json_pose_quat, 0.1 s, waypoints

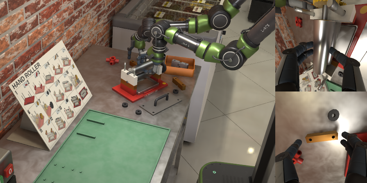R 678 -245 880, 0 0 -100, -74 67 0, 106, tips 0 -62 145, 12 61 146, -12 61 147. L 625 -40 966, 47 -39 -80, -61 51 -60, 37, tips 0 28 145, 12 -26 146, -12 -26 146. Base. Camera 533 1581 1859, 6 -84 -54, -99 -11 7
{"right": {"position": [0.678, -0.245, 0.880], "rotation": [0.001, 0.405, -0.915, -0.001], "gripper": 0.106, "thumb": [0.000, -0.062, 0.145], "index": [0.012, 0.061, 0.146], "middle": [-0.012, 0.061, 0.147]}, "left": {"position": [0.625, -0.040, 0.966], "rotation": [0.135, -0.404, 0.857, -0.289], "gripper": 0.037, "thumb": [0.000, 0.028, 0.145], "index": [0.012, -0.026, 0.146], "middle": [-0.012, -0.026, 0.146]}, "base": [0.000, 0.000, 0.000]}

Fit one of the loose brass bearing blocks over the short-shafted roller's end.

{"right": {"position": [0.679, -0.247, 0.865], "rotation": [0.002, 0.400, -0.916, 0.001], "gripper": 0.107, "thumb": [0.000, -0.063, 0.145], "middle": [-0.012, 0.061, 0.146]}, "left": {"position": [0.624, -0.041, 0.968], "rotation": [0.139, -0.406, 0.854, -0.294], "gripper": 0.022, "thumb": [0.000, -0.008, 0.128], "index": [0.012, 0.003, 0.135], "middle": [-0.012, 0.001, 0.136]}}
